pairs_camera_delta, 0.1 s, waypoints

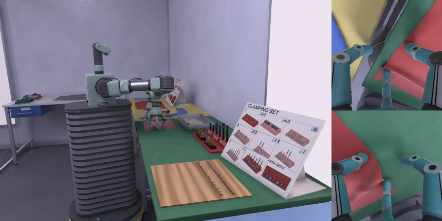R -62 122 1723, 4 100 9, -80 9 -60, 69, tips 0 -49 146, 33 19 146, -34 20 146. L -110 70 1983, 1 95 31, 93 10 -34, 67, tips 0 47 146, 33 -19 146, -34 -20 146. Base. Camera 486, -3 -98 -20

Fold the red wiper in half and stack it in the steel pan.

R: position x=-8 y=+2 z=+1 rotation rx=-0.2 ry=+0.0 rz=-0.4 grip=+15 thumb thumb_x=+0 thumb_y=-3 thumb_z=+0 index index_x=+12 index_y=+6 index_z=+1 middle middle_x=-12 middle_y=+7 middle_z=+0 | L: position x=-8 y=+3 z=-3 rotation rx=+0.3 ry=+0.3 rz=+0.3 grip=+16 thumb thumb_x=+0 thumb_y=+5 thumb_z=+0 index index_x=+11 index_y=-7 index_z=+0 middle middle_x=-13 middle_y=-6 middle_z=+0 | base forward=+0 left=+0 turn_left=+0.0
